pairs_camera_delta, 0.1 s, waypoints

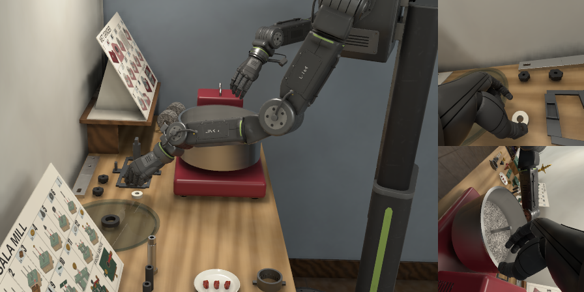R 72 -165 1748, -41 80 43, -27 35 -90, 24, tips 12 21 104, 18 58 105, 3 58 105, -10 58 102, -23 60 91. L -234 100 1586, -26 69 68, 85 -17 50, 30, tips 13 -10 105, 12 -68 106, 5 -37 63, -8 -34 55, -18 -33 50. Base. Camera 795, 5 -91 -40

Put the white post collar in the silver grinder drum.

R: position x=+0 y=+0 z=+0 rotation rx=+0.0 ry=+0.6 rz=+0.4 grip=-1 thumb thumb_x=+0 thumb_y=+0 thumb_z=+0 index index_x=+0 index_y=+1 index_z=+0 middle middle_x=+0 middle_y=+0 middle_z=+0 ring ring_x=+0 ring_y=+1 ring_z=+1 little little_x=+0 little_y=+0 little_z=+0 | L: position x=-1 y=+24 z=+12 rotation rx=-0.1 ry=+0.3 rz=+0.1 grip=-6 thumb thumb_x=+0 thumb_y=-4 thumb_z=+0 index index_x=+0 index_y=+3 index_z=+0 middle middle_x=+0 middle_y=+1 middle_z=+0 ring ring_x=+0 ring_y=+0 ring_z=+0 little little_x=+0 little_y=+0 little_z=+0 | base forward=+0 left=-1 turn_left=+0.0
